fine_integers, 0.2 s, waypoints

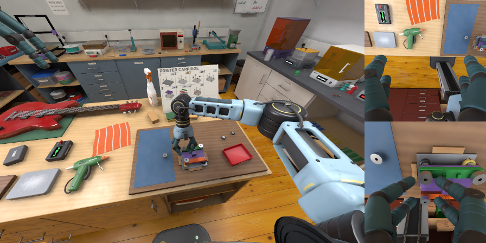R 431 -76 959, -29 -1 -96, 2 -100 0, 29, tips 19 -22 131, 19 23 131, -19 22 131, -19 -22 131. L 476 304 1351, 0 0 -100, 0 -100 0, 112, tips 19 66 131, 19 -66 131, -19 -66 131, -19 66 131. Base. Head -10 45. Camera 134 -13 1448, 69 -12 -71, -17 -98 0
43117,-7645,95898,31035,318,-4608,2880,1899,-2217,13138,1857,2283,13124,-1857,2222,13094,-1857,-2247,13084,47602,30417,135103,31394,7,-34,11170,1857,6609,13105,1857,-6608,13104,-1857,-6608,13104,-1857,6612,13102,0,0,0,-1742,7870

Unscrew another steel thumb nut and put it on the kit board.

43403,-6737,95946,30433,-9839,-4537,2886,1897,-2213,13141,1857,2314,13126,-1857,2257,13150,-1857,-2262,13154,47599,30390,135111,31405,7,-17,11170,1857,6609,13105,1857,-6608,13104,-1857,-6608,13104,-1857,6612,13102,-3,-5,-1,-1741,7866
